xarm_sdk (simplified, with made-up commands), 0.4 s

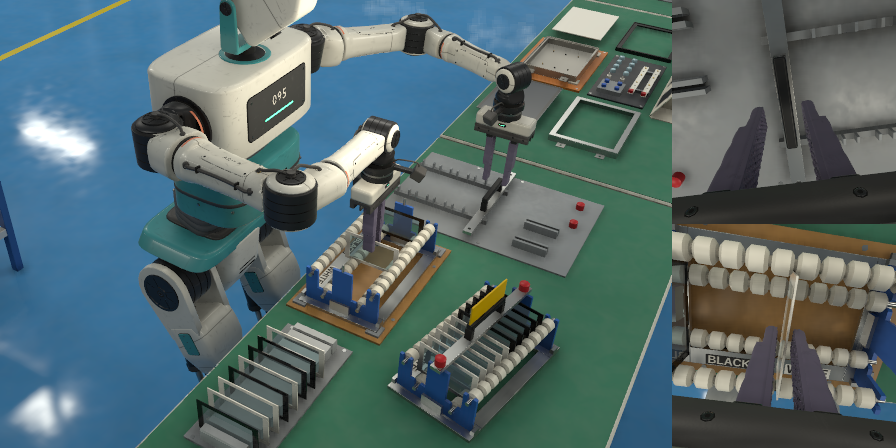R 363 18 100, 0 0 -100, 0 -100 0, 15. L 488 415 89, 0 0 -100, -100 0 0, 37. Base. Camera 937 -1163 1116, -39 70 -60, 86 51 3
right.set_servo_cartesian([363.1, 17.9, 100.4, 179.9, 0.3, 0.0])
right.set_gripper_position(100)
left.set_servo_cartesian([487.6, 414.7, 89.2, -179.9, 0.0, -90.0])
left.set_gripper_position(247)
base.move(0.0, 0.0, 0.0)

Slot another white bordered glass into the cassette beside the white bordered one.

right.set_servo_cartesian([363.4, -4.2, 153.3, 180.0, 0.2, 0.0])
left.set_servo_cartesian([487.5, 414.7, 89.3, -180.0, 0.0, -90.0])
